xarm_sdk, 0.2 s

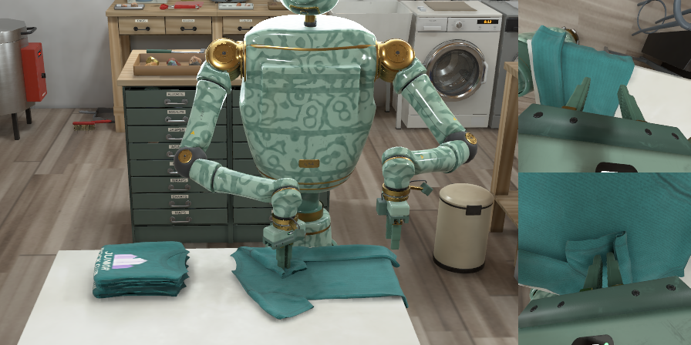R 359 -79 799, -1 0 -100, 60 -80 0, 9. L 422 197 909, -1 1 -100, 100 4 -1, 48. Base. Camera 2121 -178 1803, -92 2 -38, 2 100 1
right.set_servo_cartesian([359.5, -78.6, 799.3, -179.8, 0.5, 36.5])
right.set_gripper_position(73)
left.set_servo_cartesian([422.4, 197.2, 908.6, -179.6, -0.6, 92.1])
left.set_gripper_position(372)
base.move(0.0, 0.0, 0.0)

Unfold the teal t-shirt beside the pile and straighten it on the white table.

right.set_servo_cartesian([360.4, -79.9, 797.0, -180.0, 0.3, 36.4])
right.set_gripper_position(81)
left.set_servo_cartesian([422.4, 197.1, 908.7, -179.7, -0.5, 92.1])
